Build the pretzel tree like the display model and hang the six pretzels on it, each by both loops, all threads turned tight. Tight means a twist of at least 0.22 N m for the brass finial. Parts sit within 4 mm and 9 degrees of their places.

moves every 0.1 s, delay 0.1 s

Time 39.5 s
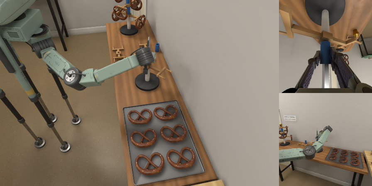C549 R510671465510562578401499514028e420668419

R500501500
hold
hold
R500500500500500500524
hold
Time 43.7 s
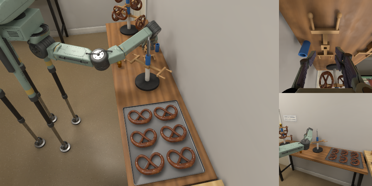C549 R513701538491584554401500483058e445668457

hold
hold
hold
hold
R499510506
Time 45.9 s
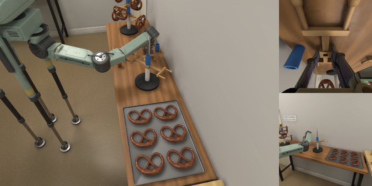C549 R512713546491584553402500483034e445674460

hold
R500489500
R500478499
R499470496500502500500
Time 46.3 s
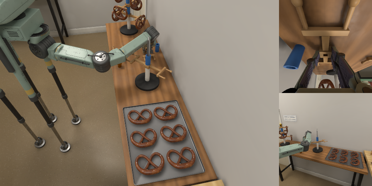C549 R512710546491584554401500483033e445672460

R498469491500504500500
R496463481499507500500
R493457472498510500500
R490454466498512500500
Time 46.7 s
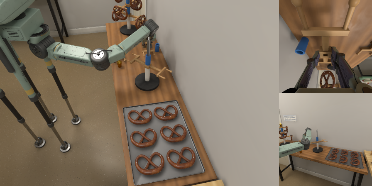C549 R511698541494584553401500489033e444666456

R488454464499513501500
R488453461499513501500
R488454460499513501500
R487454459499513500500e479479472
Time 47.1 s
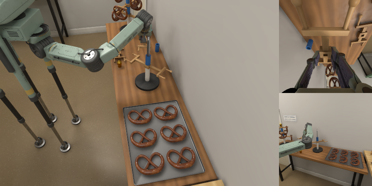C549 R506679526504586552400500508033e437656441

R487456458500512500500
R488458458500512500500
R489458457500512500500
R490458456500513500500
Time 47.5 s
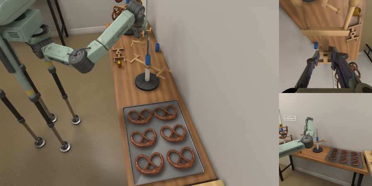C549 R500658506515586549404501529033e425645427

R492458455501513500500
R494460455501514500500
R496460454501514500500
R499464457501513500500e483485492
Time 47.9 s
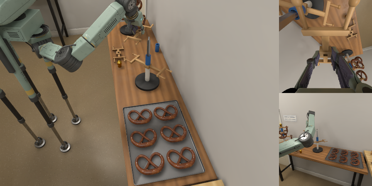C549 R497640487525585546412501547033e414635420

R502469462502512499500
R503479473501509499500
R503486483501506499500
R502494492500503500500
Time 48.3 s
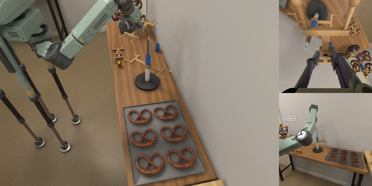C549 R497628473533584544420500560033e410631419

hold
hold
hold
hold
hold
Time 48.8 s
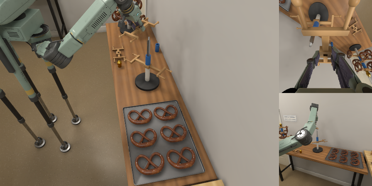C549 R498627472534584543421500562033e410631419

hold
R509500495
R519501489
R525502485
R525502484
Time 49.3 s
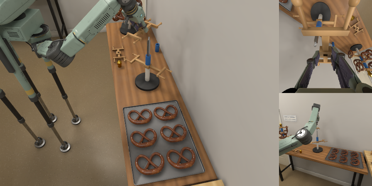C549 R503628468533584543421500561033e412630421

R517504489
R509508494
R504511498
R501513499
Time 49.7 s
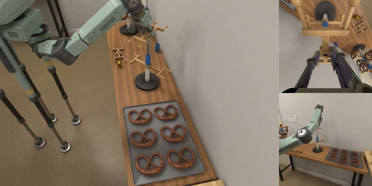C549 R509631464533584543421500562033e416631424

R500514500
R500514501
R500517500
R500522500
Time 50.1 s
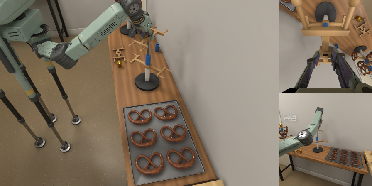C549 R509637464534584543421500562033e415635421

R500534500
R500543500e494529485
R500542500
R500536500
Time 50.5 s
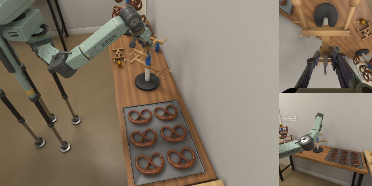C549 R509651464534584543421500562033e413642416

R500525500
R500514501
hold
hold
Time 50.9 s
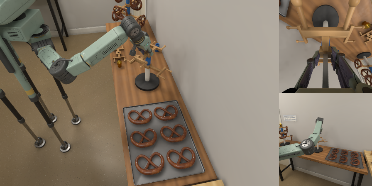C549 R509660464534584543421500562033e411649413

R501500500
hold
R501500500500500500523
hold
hold
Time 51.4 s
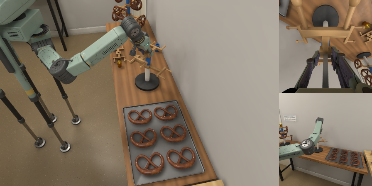C549 R509660464533584543421500562037e412649414

hold
hold
hold
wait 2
R495493494
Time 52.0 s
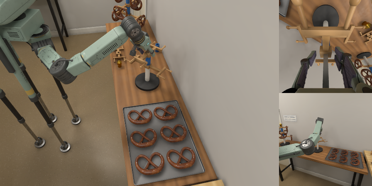C549 R509660464533584543421500562057e412649414

R490486489
R487480484
R485480485
R481484490499498499500
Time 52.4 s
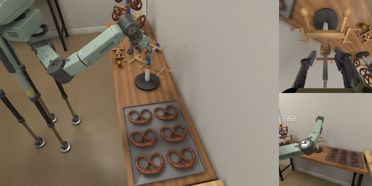C549 R506655460534584543421500562057e409647412

R477489499498495498500
R475493509498493497500
R477497518498492497500
R482504529498492498500e499507498
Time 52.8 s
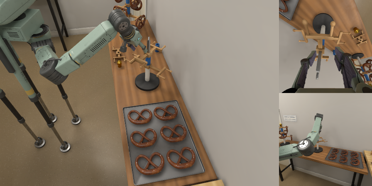C549 R495650461534584543417505556057e402646408

R489509539499493498500
R496515549499493499500
R503519553499494500500
R509522554499494500500
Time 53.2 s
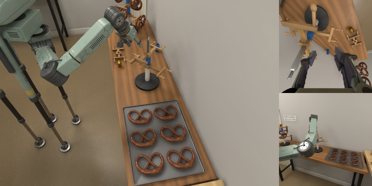C549 R492654478531584544412508547057e407648411

R514525553500495500500
R518526550500497501500e531508523
R522527550501497501500
R524527547501498501500
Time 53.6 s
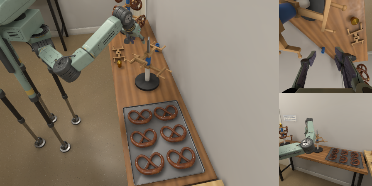C549 R497664498528585546409508541057e417650417

R526529545501498502500
R528530544501498502500
R531531542501498502500
R532530540501499501500
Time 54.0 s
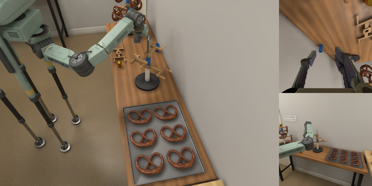C549 R509677519523585548407504537057e433654435

R533531539501499501500
R532529533501500501500
R529526527501500501500
R522519519
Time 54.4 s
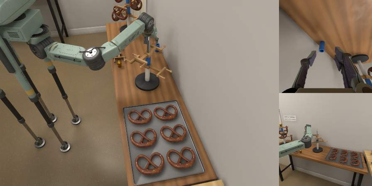C549 R523690535519585549407501536057e443659452

R514511511500500500500
R507505504
hold
hold
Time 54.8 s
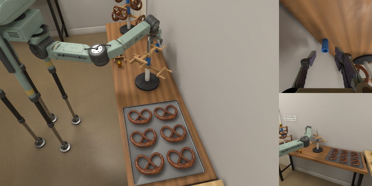C549 R528694539519585549406500535057e445660457

hold
hold
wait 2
R502507504
R504516509
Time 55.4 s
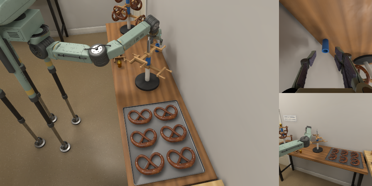C549 R528694539519585549407500536057e445660457

R505525513
R506528515
R505525513
R504520511
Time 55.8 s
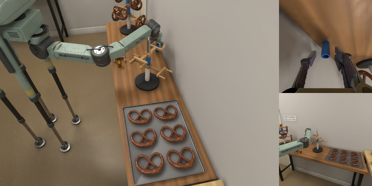C549 R530704545519585549406500535057e446664461

R503515508
R503510506
R502506503
hold
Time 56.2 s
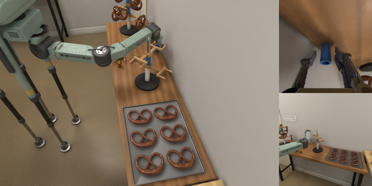C549 R532710548519585549407500536056e447667465

hold
R500500500500500500468
hold
hold
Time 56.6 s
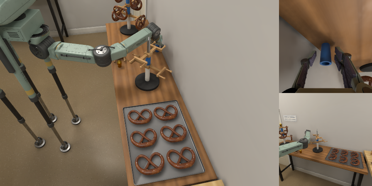C549 R532710548519585549407500536051e447667465

hold
hold
hold
hold
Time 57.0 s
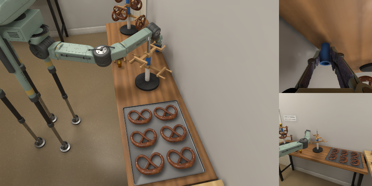C549 R532710548519585549407500536029e447667465

hold
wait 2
R500490500
R499479500
R497470495
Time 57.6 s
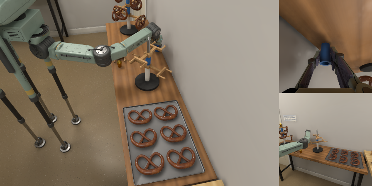C549 R532709548519585549407500536029e447667465

R494466489
R489462479499501501500e494484481
R485457471498502501500e492482475
R483455466498502501500e489479472
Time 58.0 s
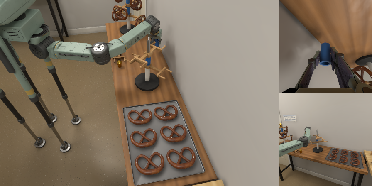C549 R528693542520585548407501537029e445658457

R483455464498501501500
R484456461498501502500
R485456460498502502500
R486456459498502501500
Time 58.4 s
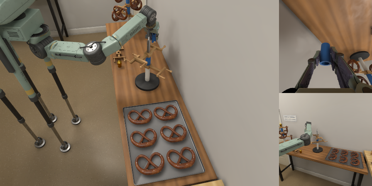C549 R521674526520587545408501539029e439648447

R487456458
R488459458499501501500
R489460456498502501500
R490459454
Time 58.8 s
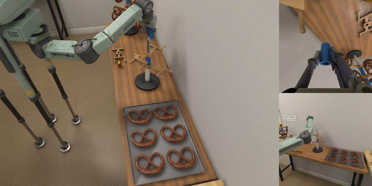C549 R516658511520588543409501541029e434641440

R490460453499502500500
R492462453500502500500
R493463452
R494465451501501500500
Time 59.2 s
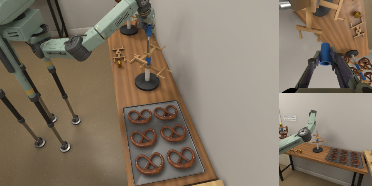C549 R512641491522588542410501544029e427633435

R495468451502502500500
R497476457502502499500
R499484466503502499500
R501493478503501499500e498503498
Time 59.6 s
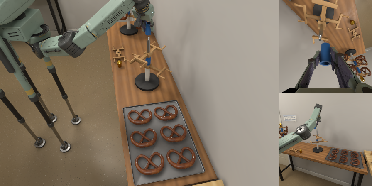C549 R509628471523587544411500545029e422626433

R502500489503501499500
R502503496
hold
hold
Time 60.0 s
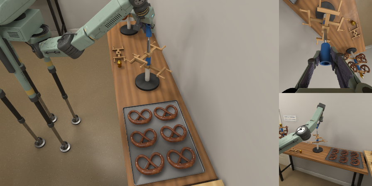C549 R510626465525585547412500547029e422628432

hold
R501501500
hold
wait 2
R500505501500500499500
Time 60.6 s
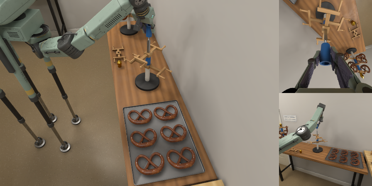C549 R510626465525585547412500547029e422628432

R500510501
R500513500
R500513500
R500514500
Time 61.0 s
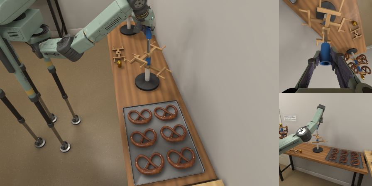C549 R510630465526585547412501547029e421630429

R501516500
R501525500
R500534500
R500536500
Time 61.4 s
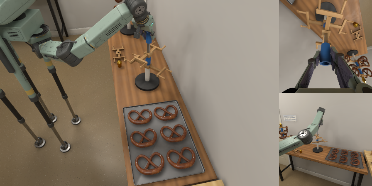C549 R510640465525585547412501547029e419638423

R500532499
R500523500
R500512500
R500504500
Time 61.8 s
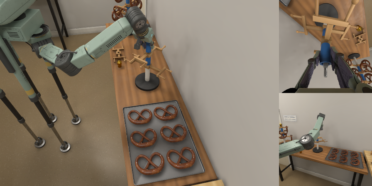C549 R510651465525585547412501547029e417644420

hold
R500500500
hold
R500500500500500500523
hold
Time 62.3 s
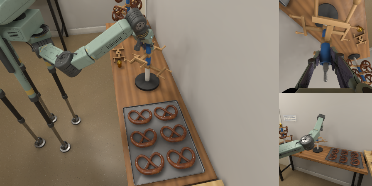C549 R510652465525585547412501547029e417644420

hold
hold
hold
hold
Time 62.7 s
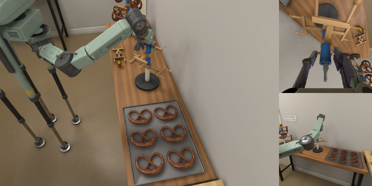C549 R510652465525585547412501547052e417644420

hold
hold
R495497491
R490494481
R485492473
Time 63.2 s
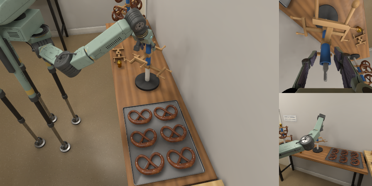C549 R509651463525585547412501547052e417644419

R483491473499499499500
R483491482497496495500
R482492492494493490506
R477492502491489485500
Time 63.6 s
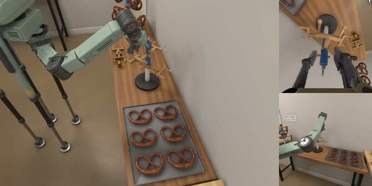C549 R501647454530585544410510542052e407644412

R473493508488485481500e473510481
R471495513485483479500e473512482
R471498518482482479500e475511485
R472503524481481480500
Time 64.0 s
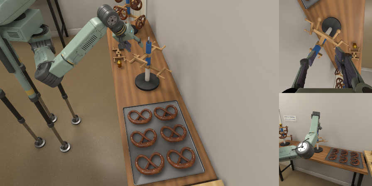C549 R489645459545582535411543515058e396648405

R473506529479481480500
R476510533478481483500
R477513537477481485500
R479517540476481487500
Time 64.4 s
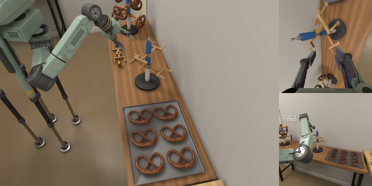C549 R480648470557578524424562479058e390649402

R480519542474480489500
R482521543474480492500
R484522543474481494500
R485524544473480497500
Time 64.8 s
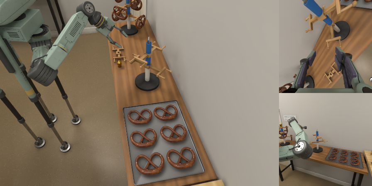C549 R471656488564576512446556437058e393643404

R486525544473479499500
R488526543473479501500e543480536
R490525542474479503500e549489541
R492525540475479506500e549497544
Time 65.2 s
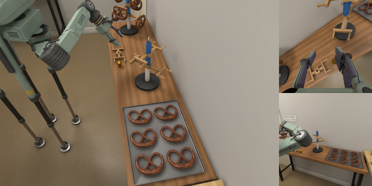C549 R466668509562578499474520406058e412631421

R491525538475478507500e546500548
R492524536476478509500e538497548
R494523533477478510500
R494522531478477512500
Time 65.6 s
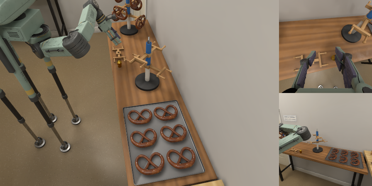C549 R463678523555583490501487401058e426630436

R495521529479477513500
R496520526480477513500
R496519524481476514500
R497517521482476515500
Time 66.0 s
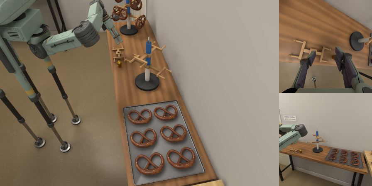C549 R461688536542588478543459420058e437628459

R497517518483476517500
R497516516483476518500
R498515514485475518500e508507528
R498513512486475518500
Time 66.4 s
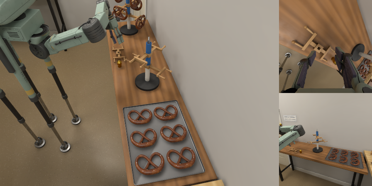C549 R460694542530591470574458447058e441631469

R498512509487475519500
R499511506487475520500
R499509504489476519500
R499507502490477519500e501501516
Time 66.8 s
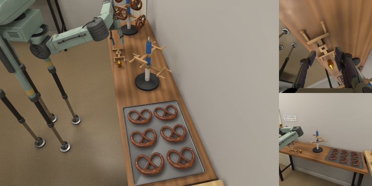C549 R459699546515590460597479490058e444636480

R499506500492480517500e499496514
R500503499494486512500e500499508
R500502499496491508500
R500501500499496503500
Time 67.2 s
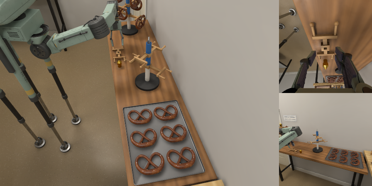C549 R459701546507588454599499513058e445636485

hold
R500500500
R500500500500500500500
hold
R500500500
hold
